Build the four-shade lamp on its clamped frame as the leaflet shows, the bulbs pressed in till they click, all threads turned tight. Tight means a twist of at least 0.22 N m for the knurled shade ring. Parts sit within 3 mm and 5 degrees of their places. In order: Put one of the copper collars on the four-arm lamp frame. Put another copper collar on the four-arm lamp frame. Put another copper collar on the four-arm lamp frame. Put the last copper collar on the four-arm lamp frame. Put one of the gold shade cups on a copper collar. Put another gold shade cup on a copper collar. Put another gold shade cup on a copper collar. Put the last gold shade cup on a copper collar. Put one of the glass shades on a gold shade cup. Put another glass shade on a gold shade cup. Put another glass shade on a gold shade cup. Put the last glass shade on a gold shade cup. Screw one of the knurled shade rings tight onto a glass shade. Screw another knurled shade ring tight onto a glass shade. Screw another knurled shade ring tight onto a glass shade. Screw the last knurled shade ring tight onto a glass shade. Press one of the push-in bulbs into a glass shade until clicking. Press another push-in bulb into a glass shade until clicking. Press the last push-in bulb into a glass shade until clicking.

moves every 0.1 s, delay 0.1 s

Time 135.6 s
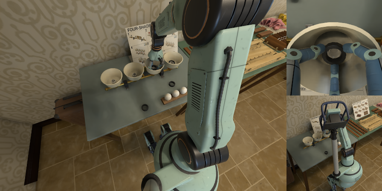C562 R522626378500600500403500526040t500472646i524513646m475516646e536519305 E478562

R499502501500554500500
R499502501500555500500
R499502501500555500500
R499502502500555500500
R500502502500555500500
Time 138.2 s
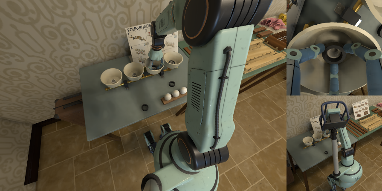C562 R522626379500600499545499411044t500470647i525515647m473516646e536520305 E478562

R500498500500450501500i502501500m500500499
R500501500500447501500t500499500i503501500m501500500
R500500500500446501500t500499500m500500501
R500500500500444500500t500499500
R500500500500444500500t500499500
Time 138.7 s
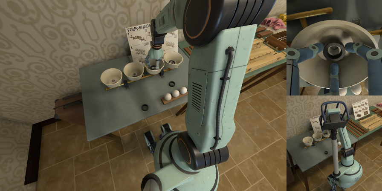C562 R522624379500600500598500481049t500468646i528516647m472517646e536519304 E478562

R500500500500445501500
R500500500500445501500
R500500500500445501500
R500500500500445501500
R500500500500445500500
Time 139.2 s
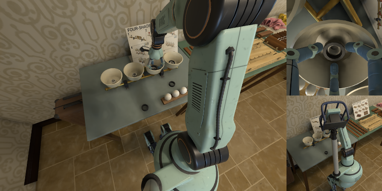C562 R522624379500600500565500576050t500467646i529516647m471517647e536519304 E478562

R500500500500445500500
R500500500500445501500
R500500500500444501500
R500500500500445500500
R500500500500446500500
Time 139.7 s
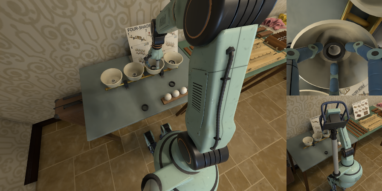C562 R522624379500600500465500594050t500467646i529516647m471517647e536519304 E478562

R500500500500446501500
R500500500500446501500
R500502500500444500500
R500503500500447500500
R500505500500456500500
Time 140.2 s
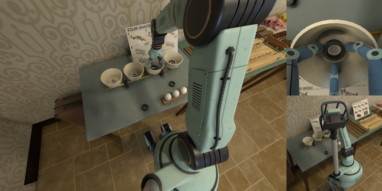C562 R522624379500600500401500517050t500467646i529516647m471517647e536519305 E478562

R500505500500468500500
R500503500500483500500
hold
hold
Rt500505500i495497500m505497500
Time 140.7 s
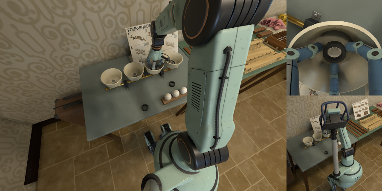C562 R522626379500600500406500467050t500467646i529516647m472516647e536520305 E478562

R500501500
Rt500505500i495497500m505497500
Rt500501500i497499499m502499499
Rt500506498i490495496m509495496
Rt500512495i483491492m517490492
Rt500516494i479488490m521488490
Rt500515494
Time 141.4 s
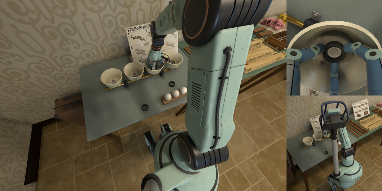C562 R522626379500600500405500468041t500472646i525514646m475514646e536520305 E478562

R500500500500503500500i480489491m520489491
R500500500500523500500
R500500500500544500500
R500500500500553500500
R500500500500556500500
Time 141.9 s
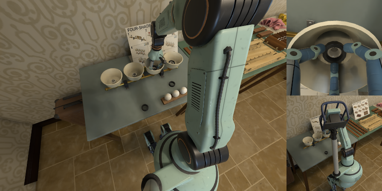C562 R522626379500600500401500512040t500472646i525514646m476514646e536520305 E478562

R500500500500556499500
R500500500500555499500
R500500500500555500500
R500500501500555500500
R500500501500556499500
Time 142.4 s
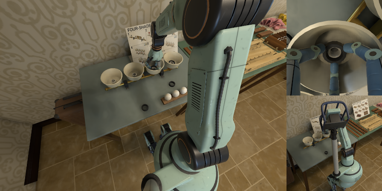C562 R522626379500600500461500592040t500472646i525514646m476514646e536520305 E478562

R499500500500557499500
R499500500500555500500
R500500501500555500500
R500500501500555499500
R500500501500556499500
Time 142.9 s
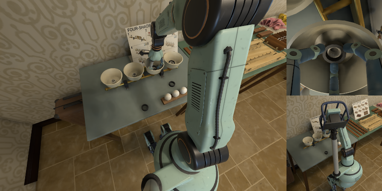C562 R522627379500600500562500579040t500471646i525513646m476514646e536520305 E478562

R500500501500555500500
R500500501500556500500
R500500501500555499500
R500500501500555499500
R500500501500554500500
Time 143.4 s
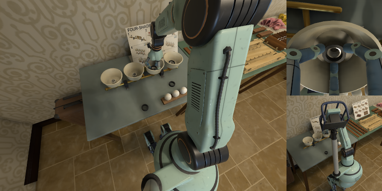C562 R522627379501600500599499485040t500472646i525514646m475514646e536520306 E478562

R500500501500556500500
R500500501500555499500
R500500501500551499500
R500500501500531500500
R500500501500511500500
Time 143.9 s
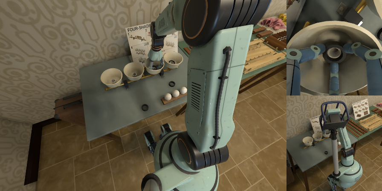C562 R522627379500600500543500410040t500472646i525514646m476514646e535520306 E478562

hold
hold
R500498501t500511496i485492494m515491494
R500496501500497500500t500504499i495497498m505497498
R500494501500488500500t500499500i501500500m499500500
R500492500500476500500t500497500i503501500m498502500
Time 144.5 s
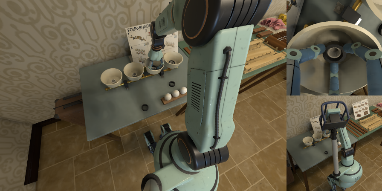C562 R522626379500600500540500408041t500472646i525515647m475514647e536520305 E478562

R500494500500462501500t500496500m498502500
R500499500500450501500t500497500i503502500m497502500
R501501500500445500500t500498500
R500500500500444500500
R500500500500446501500
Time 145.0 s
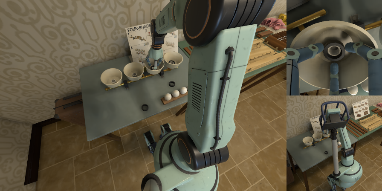C562 R522624379500600500592500462049t500468646i528516647m472517647e536519304 E478562

R500500500500446501500
R500500500500445500500
R500500500500444500500
R500500500500445501500
R500500500500446501500
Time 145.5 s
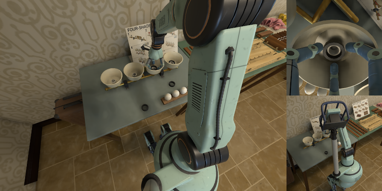C562 R522624379500600500579500562050t500467646i529517647m471517647e536519305 E478562

R500500500500445500500
R500500500500445500500
R500501500500445501500
R500501500500444501500
R500500500500445500500
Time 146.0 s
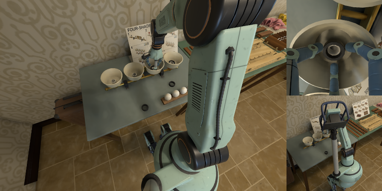C562 R522624379500600500486500599050t500467646i529517647m471517647e536519305 E478562

R500500500500444500500
R500500500500445500500
R500500500500444501500
R500501500500445501500
R500503500500447500500
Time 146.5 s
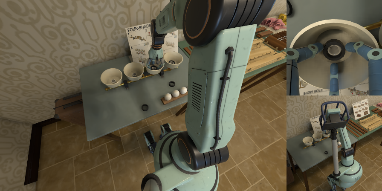C562 R522624379500600500407500536050t500467646i529517647m471517647e536519305 E478562

R500505500500457500500
R500505500500469500500
R500503500501484500500
R500502500500495500500t500499501m499501500
hold
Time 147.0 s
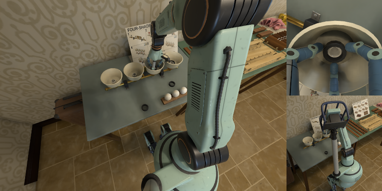C562 R522626379500600500405500468049t500467646i528516646m472516647e536520305 E478562

R500501500
Rt500505500i497498500m504498500
Rt500506500i496498500
R500501500t500506500i496498500m504498500
Rt500501500i499499500m501499500
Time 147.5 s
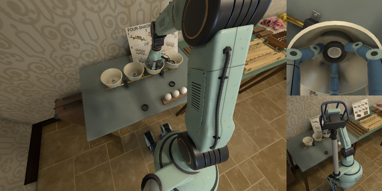C562 R522626379500600500405500467044t500471647i527516647m474515647e536520306 E478562

Rt500507497i492495497m508495497
Rt500512495i485491494m516491493
Rt500516493i480489491m520488490
Rm519489491
R500500500500504500500t500515494
R500500500500523500500
R500500500500544500500
R500500500500554500500
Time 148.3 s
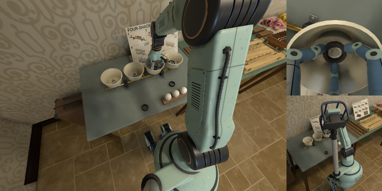C562 R522627379500600500400500491041t500472646i526515646m476514646e536520306 E478562

R499500500500556499500
R499500500500556499500
R499500500500555500500
R500500500500555500500
R500500501500556499500
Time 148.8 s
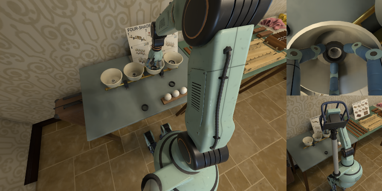C562 R522627379500600500443500582041t500472646i525515646m475514646e536520306 E478562

R499500501500556499500
R499500501500555500500
R500500501500555500500
R500500501500555499500
R500500501500555499500
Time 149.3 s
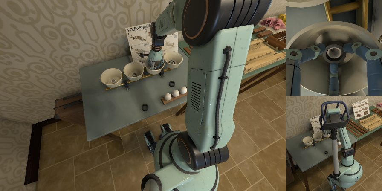C562 R522627379500600500544500590041t500472646i525514646m475514646e536520306 E478562

R500500501500555500500
R500500501500557500500
R500500501500555499500
R500500501500555499500
R500500501500556499500
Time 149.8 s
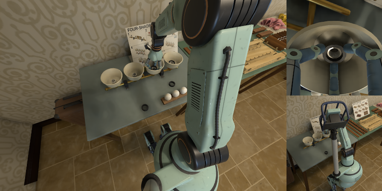C562 R522627379500600500600500507041t500472646i525515646m475514646e536520306 E478562

R500500501500556500500
R500500501500555500500
R501500501500556499500
R500500501499551499500
R500500501499532500500
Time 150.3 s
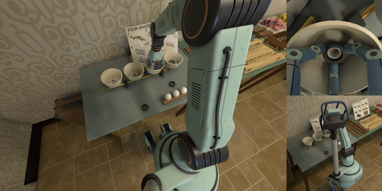C562 R522627379500600500555500417041t500472646i525515646m475514646e536520306 E478562

hold
R501500500500502500500
hold
hold
R500498500t500511496i486492495m515492494
R500496500500498500500t500504499i495497499m505497499
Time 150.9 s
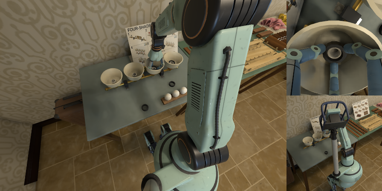C562 R522627379500600500538500408041t500472646i525515646m475514646e536520306 E478562

R500494500500488500500t500499500i501500500m499501500
R500493500500475500500t500497500i503501500m498502500
R501495500500461500500t500497500m498502500
R500499500499448500500t500496500
R500500500499444501500m498501500
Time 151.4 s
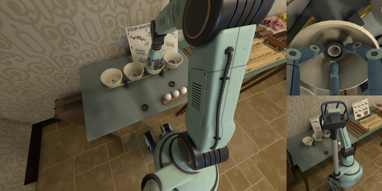C562 R522625379500600500569500428046t500469646i527516646m473516647e536519305 E478562

R500501500500442501500
R500500500501443501500t500499500i501500500
R500500500500444500500
R500500500500443500500
R500500500500442501500
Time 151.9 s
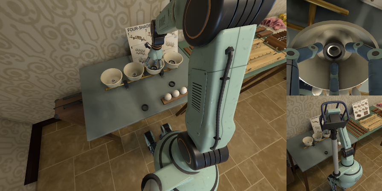C562 R522625379500600500596499527050t500467646i528516646m471516647e536519305 E478562

R500500500500443501500
R500500500500442500500
R500500500500443500500
R500500500500442500500
R500500500500441501500
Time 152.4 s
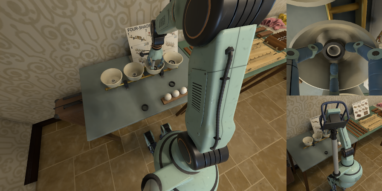C562 R522625379500600501520499598050t500467646i529516646m471517647e536519305 E478562

R500500500500442501500
R500500500500443500500
R500500500500442500500
R500501500500443500500
R500501500500442500500
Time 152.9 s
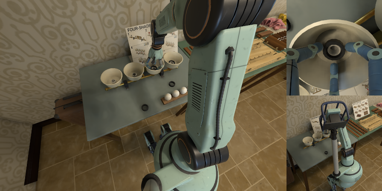C562 R522625379500600500421500562050t500467646i529516646m471516647e536519305 E478562

R500500500500443500500
R500500500500442501500
R500501500500442501500
R500503500500445500500
R500505500500456500500
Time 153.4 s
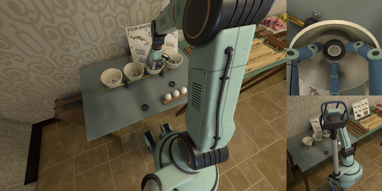C562 R522625379499600500410499457050t500467646i529516646m471516647e536519305 E478562

R500505500500469500500
R500503500500484500500i501501500m499501500
R500503500500495500500
hold
Ri502502501m497502501
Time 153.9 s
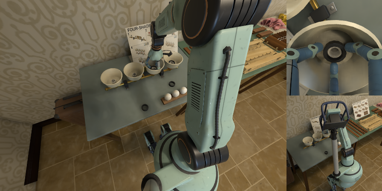C562 R522626379500600500442500419048t500467646i528516646m473515646e535520306 E478562

Rt500504501i497499501m503499501
Rt500504500i497498500
R500503500t500505500i496497500m505498500
Rt500506500i500499500m501500500
R500501500500505501500t500504499i495497499m506497498
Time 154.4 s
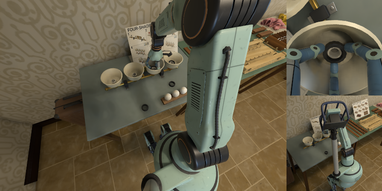C562 R522627379500600500442500419043t500471647i526515647m474515647e535520306 E478562

R500501500500525500500t500510496i486492494m515491494
R500501500500546500500t500517492i477487489m523486488
R500500500500556500500t500518492i475487488m524485487
R500500500499557500500t500518492m523486488
R500500500499559500500
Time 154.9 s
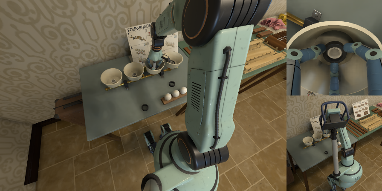C562 R522627379500600500403500475040t500472646i526514646m476514646e536520306 E478562

R500500500500557500500
R500500500500558499500
R499500500500558500500
R499500500500558500500
R500500501500557500500
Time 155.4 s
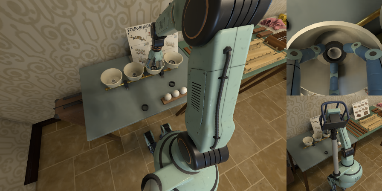C562 R522627379500600501434499575040t500472646i525514646m476514646e535520305 E478562

R500500501500557500500
R500500501500559500500
R500500501499557500500
R500500501499559500500
R500500501500558499500
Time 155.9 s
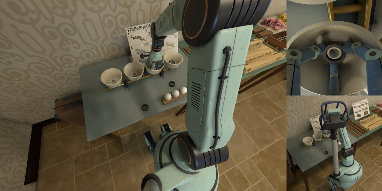C562 R522627379500600500538500593040t500472646i525514646m475513646e536520306 E478562

R500500501500556499500
R500500501500558499500i477489489
R500500501500558499500
R500500501500559500500
R500500501500556500500
